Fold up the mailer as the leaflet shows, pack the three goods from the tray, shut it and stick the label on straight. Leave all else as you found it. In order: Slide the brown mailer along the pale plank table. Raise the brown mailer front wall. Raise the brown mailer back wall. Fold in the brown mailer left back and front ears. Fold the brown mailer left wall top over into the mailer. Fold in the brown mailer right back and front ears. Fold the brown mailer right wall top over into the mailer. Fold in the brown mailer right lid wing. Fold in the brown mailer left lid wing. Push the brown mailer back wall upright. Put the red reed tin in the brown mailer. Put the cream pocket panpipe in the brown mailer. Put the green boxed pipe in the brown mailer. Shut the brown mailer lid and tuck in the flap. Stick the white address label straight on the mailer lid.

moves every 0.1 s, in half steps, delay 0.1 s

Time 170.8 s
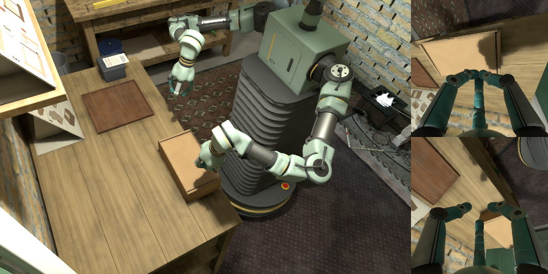C552 R487715473478597488575509434035t500475647i522513647m478513646e485685546 L517718390479596518573528438000t500506646i506495647m493495647e595682368

hold
hold
hold
hold
hold
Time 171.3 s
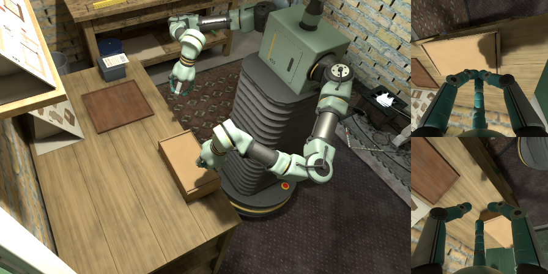C552 R487715474477597488575509434035t500475647i522513647m478513646e485685546 L518718390479596518573527437000t500506646i506495647m493495647e596682368

R481508537504490512500
R461514574507480523500e504500564
R440522609511470535500
R430526628511466541500
R425530635514462543500
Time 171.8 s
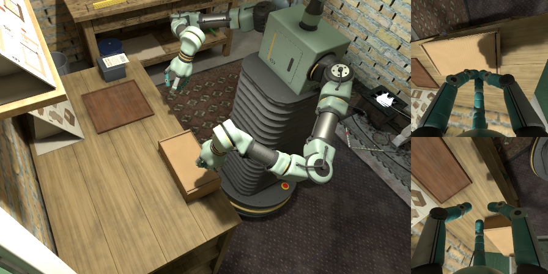C552 R480717486466593488580522444035t500475647i522513647m478513646e486687556 L518718390479596518573527437000t500506646i506495647m493495647e596682368

R423530637514462545500e569582630
R423530637514462545500e587582630
R425530637514464545500
R430528628514466543500
R435524617513468541500e593500623
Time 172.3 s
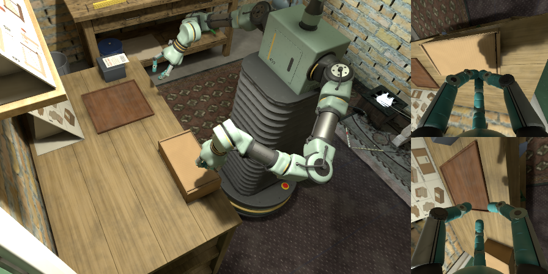C552 R463722513442580482580551470035t500475647i522513647m478513646e502703586 L518718390479596518573527437000t500506646i506495647m493495647e596682368

R439522607513470537500e585478610
R442522600511472535500e580458601
R446520598510472533500e570436592
R448520596510472533500
R449520591510472531500e555436563
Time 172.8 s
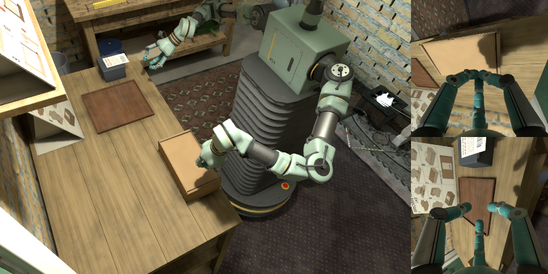C552 R449726535428565474568572491035t500475647i522513647m478513646e522698612 L518718390479596518573528437000t500506646i506495647m493495647e596682368

R451520587508474531500e554468545
R451520587508474529500e553490533
R444522598508472531500
R438524611511470535500
R440524609511472535500
